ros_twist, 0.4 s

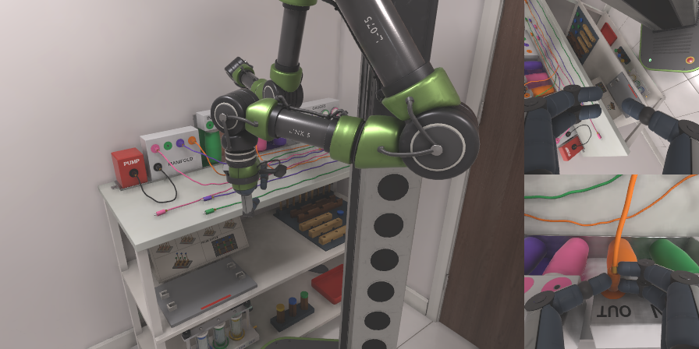R 300 -667 177, 15 -14 -98, 69 72 0, 5, tips 0 -9 126, 12 14 131, -12 13 132. L 168 95 208, -13 -63 -77, 11 76 -64, 21, tips 0 20 130, 12 -18 131, -12 -18 131. Base. Camera 69 846 591, 11 -91 -40, -99 -10 -4

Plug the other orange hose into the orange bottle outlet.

right_twist: {linear: {x: -0.024, y: 0.029, z: -0.002}, angular: {x: 0.00, y: 0.00, z: 0.00}}
right_gripper: {position: 0.000}
right_thumb: {thumb_x: 0.000, thumb_y: 0.000, thumb_z: 0.000}
right_index: {index_x: 0.000, index_y: 0.000, index_z: 0.000}
right_middle: {middle_x: 0.000, middle_y: 0.000, middle_z: 0.000}
left_twist: {linear: {x: 0.001, y: -0.002, z: 0.000}, angular: {x: 0.00, y: -0.01, z: 0.00}}
left_gripper: {position: 0.021}
left_thumb: {thumb_x: 0.000, thumb_y: 0.000, thumb_z: 0.000}
left_index: {index_x: 0.000, index_y: 0.000, index_z: 0.000}
left_middle: {middle_x: 0.000, middle_y: 0.000, middle_z: 0.000}
cmd_vel: {linear: {x: 0.000, y: 0.000}, angular: {z: 0.002}}
